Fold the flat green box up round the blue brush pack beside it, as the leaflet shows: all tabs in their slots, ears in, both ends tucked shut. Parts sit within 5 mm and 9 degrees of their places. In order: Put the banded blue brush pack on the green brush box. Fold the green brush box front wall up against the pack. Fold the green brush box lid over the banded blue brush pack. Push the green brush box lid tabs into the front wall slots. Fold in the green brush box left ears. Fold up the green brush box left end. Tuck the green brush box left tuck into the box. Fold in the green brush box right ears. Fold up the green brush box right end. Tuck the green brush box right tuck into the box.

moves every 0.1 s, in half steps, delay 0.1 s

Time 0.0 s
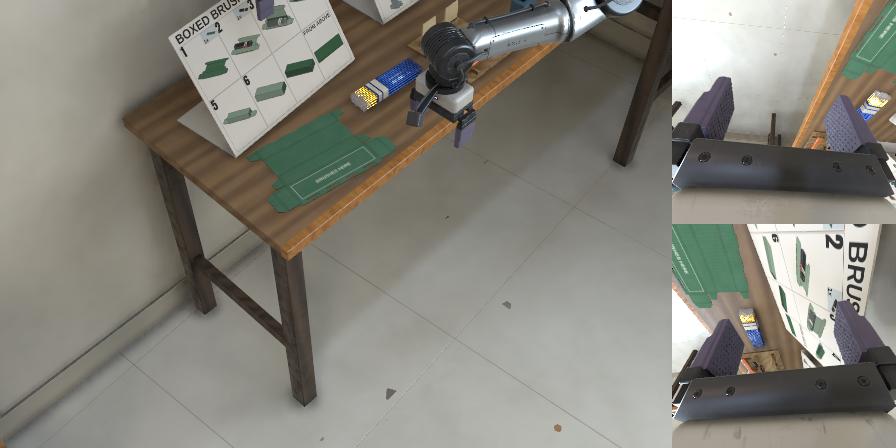C551 R450774617500600500431500572094e477727694 L542784533500600500431500572094e616735568

hold
B501500502
B504500507
B509500515
B515500523
B520500531
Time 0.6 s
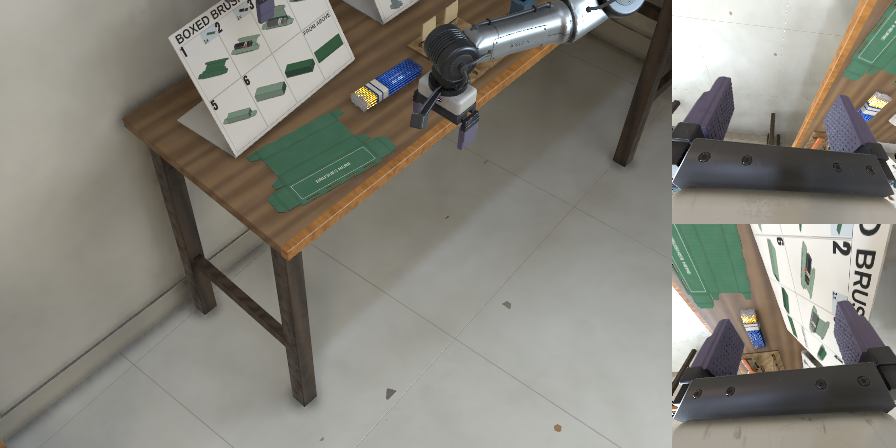C551 R450774612500600500429500570094e474727688 L545785531500600500429500570094e618735566

B525499538
B530498544
B535497550
B539495557
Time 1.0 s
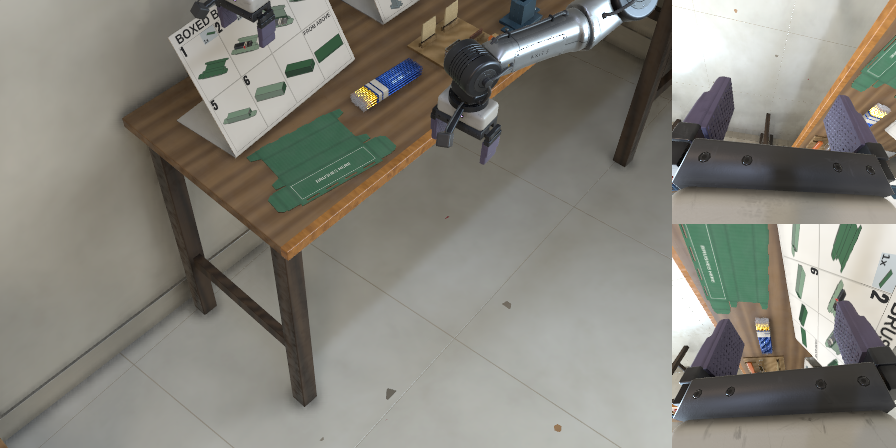C551 R450774588500600500421500561094e465727665 L554785519500600500421500561094e623735562

B544493563
B549490568
B553486573
B556483577
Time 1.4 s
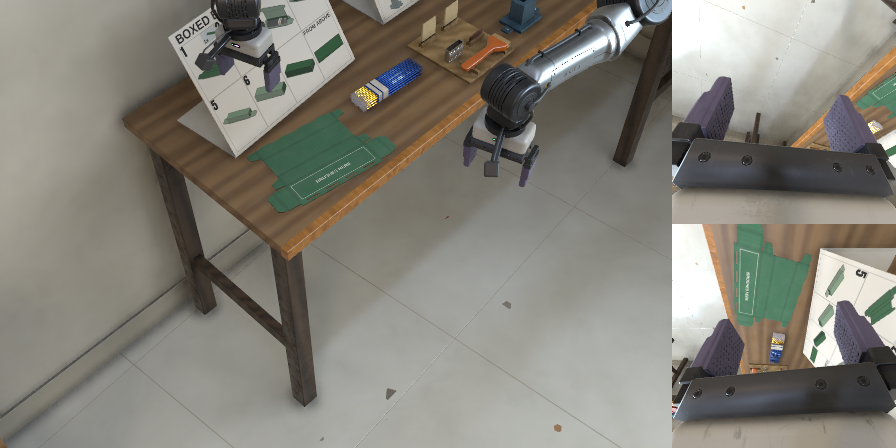C551 R454774557500600500412500548094e457727638 L567785504500600500412500548094e627735559

B559479580
B561473583
B561468585
B560465586
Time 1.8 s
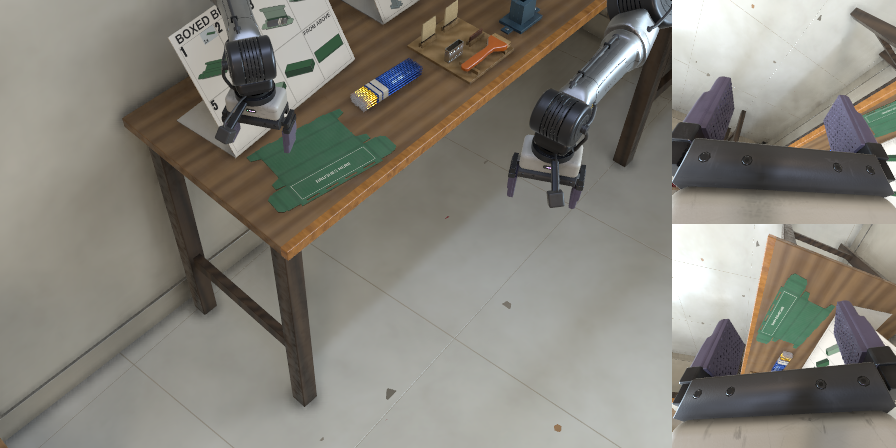C551 R463774509500600500403500523094e443727582 L586784488500600500403500523094e630735557

B559461587
B556456587
B553453586
B549452585
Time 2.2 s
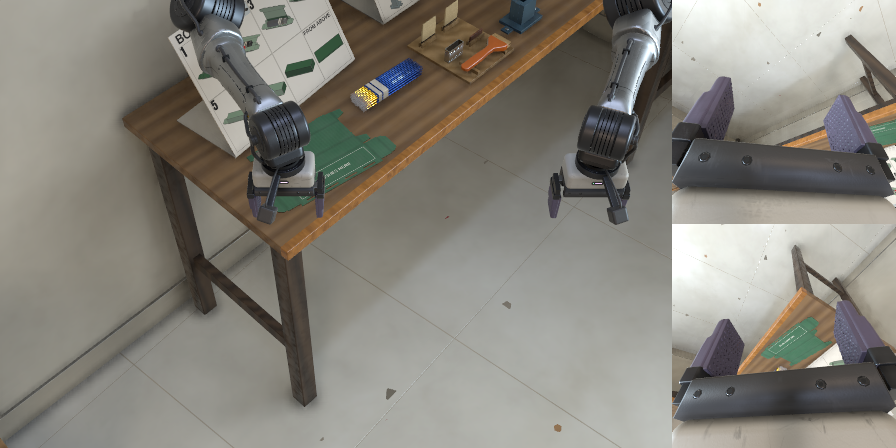C551 R476774470500600500400500498094e439727537 L601784481500600500400500498094e625735559

B544450583
B538450580
B533451576
B528453573
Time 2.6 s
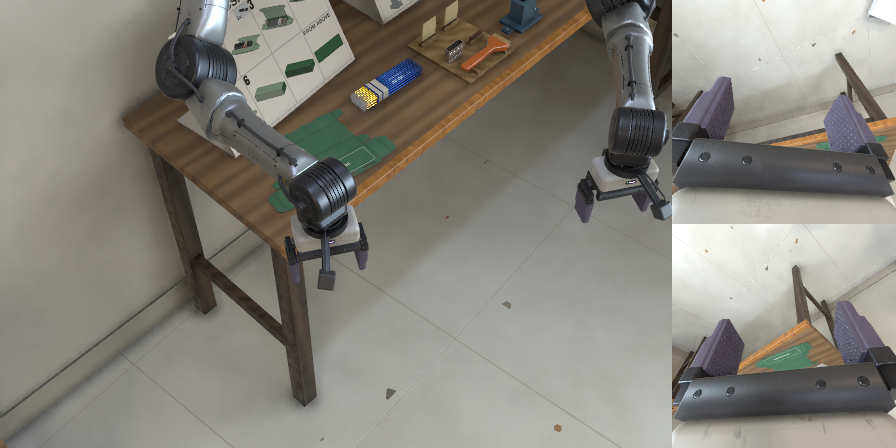C551 R493774443500600500403500474094e440727500 L611785483500600500403500475094e616735565

B524455568
B520458563
B515462557
B511467551
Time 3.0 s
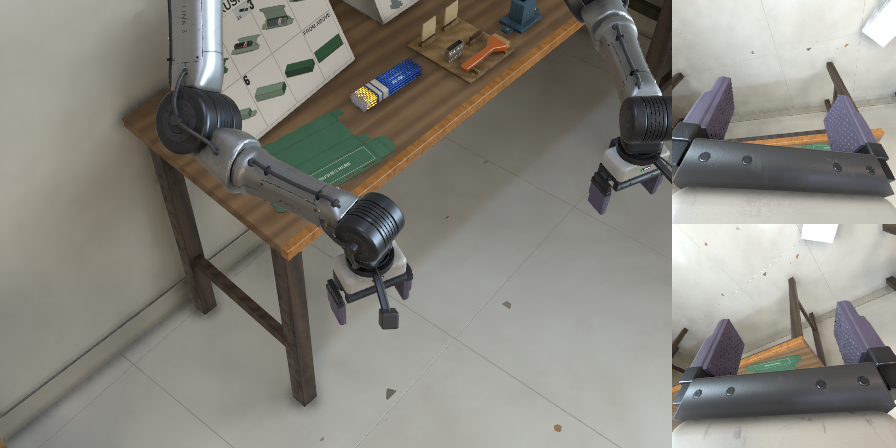C551 R509774428500600500410500456094e445727476 L617784490500600500410500456094e606735572

B509472544
B507476538
B504480530
B503485523
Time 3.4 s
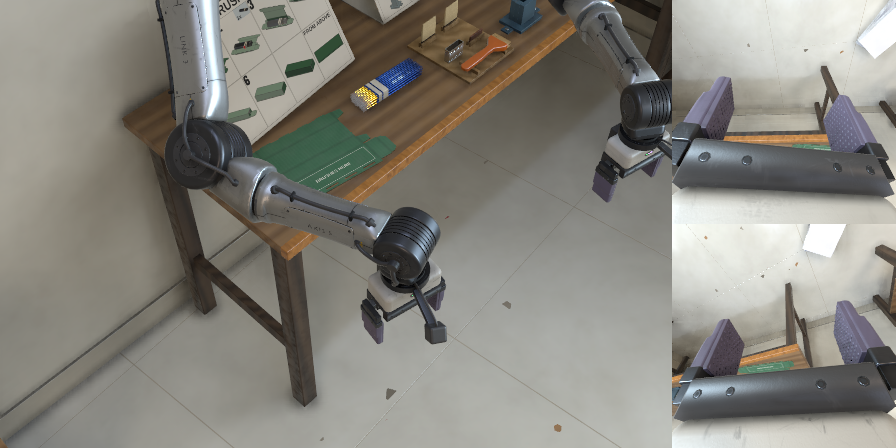C551 R518774423500600500416500446094e448727465 L619784497500600500416500446094e600735577

B502491515
B501496508
hold
hold
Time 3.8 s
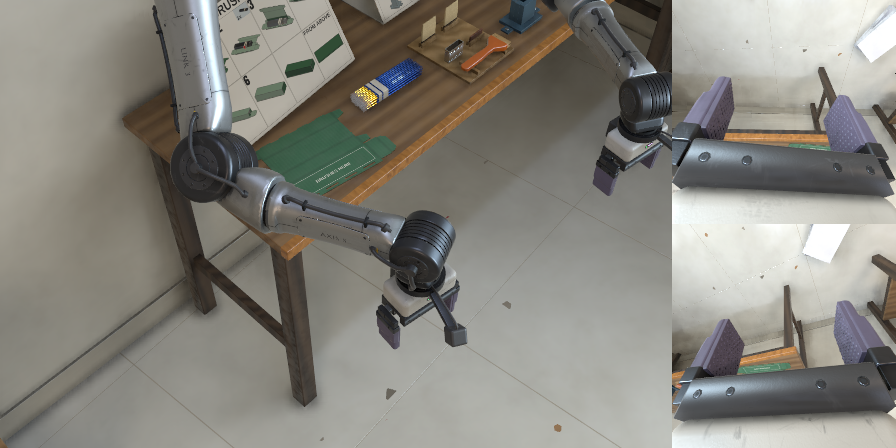C551 R523774422500600500418500442094e451727461 L619784501500600500418500442094e596735579

hold
R483510533500488500500 L484504522500522500478
R465522570500474500500 L468510543500546500500
R443538612500462500500 L448520571500570500500
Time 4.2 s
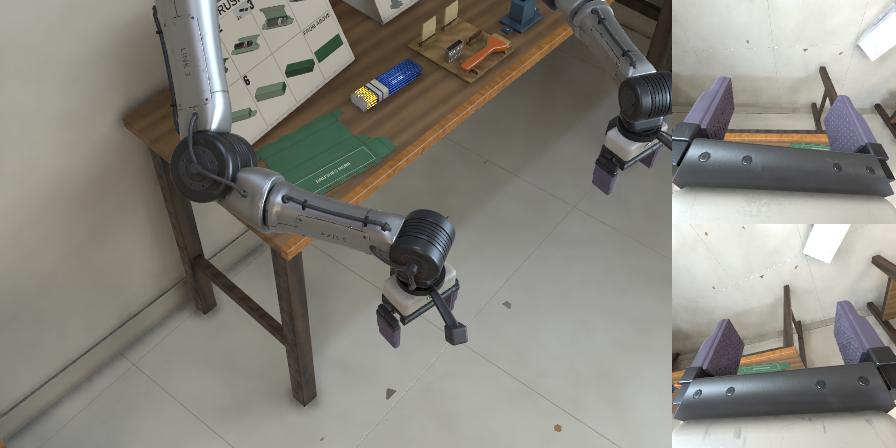C551 R521775426500600500422500438094e445730463 L618785503500600500413500451094e597736585

R435544630500454500500 L437524583500586500500
R430548639501450502500 L434524591501594502500
R430550639501450502500 L432526593501594502500
R435548636501450502500 L434526591501594502500
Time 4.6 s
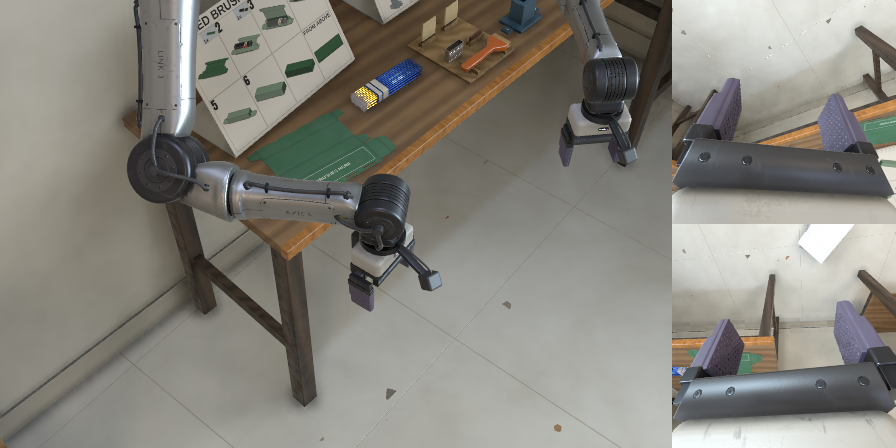C551 R509783449500600499442499418094e429735469 L606789518500600500400500502075e599735599

R435548633502452499500 L432528593500596500500
R435548630502452499500 L434530591500596500500
R437550626501454502500e444502533 L431532591501596502500
R440550620501456502500 L432532590501596502500
